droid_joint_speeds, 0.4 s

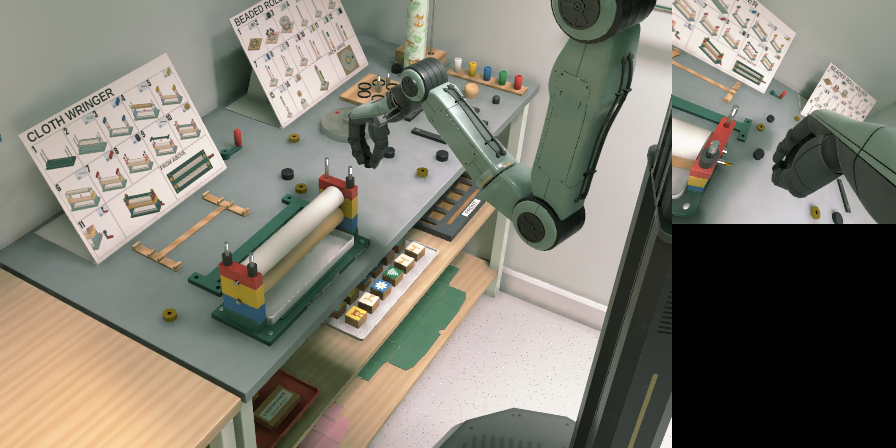R joints 36 -3 123 -1 -83 2, 458 -256 150, 1 -1 -100, 79 -61 1, 7, tips 20 41 148, 31 68 150, 9 67 150, -13 52 68. Torso joints 731. Base. Camera 206 1189 1119, 17 -77 -62, -98 -22 0

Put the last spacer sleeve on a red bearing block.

[-0.44, 0.26, 0.20, -0.22, -0.48, 0.28, 1.00, 0.000, 0.000, 0.000, 0.000, 0.000, 0.000, 0.000, 0.000, 0.000, 0.000, 0.000, 0.000, 0.000, 0.000, 0.000, 0.000]
